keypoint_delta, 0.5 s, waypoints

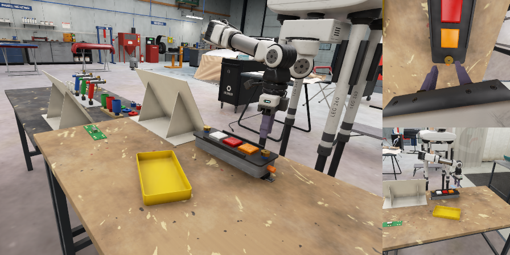R 248 248 653, 0 100 0, 55 0 84, 42. Base. Camera 407, 2 36 93, 100 -6 0

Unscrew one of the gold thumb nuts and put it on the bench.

R511560501500500498500501498
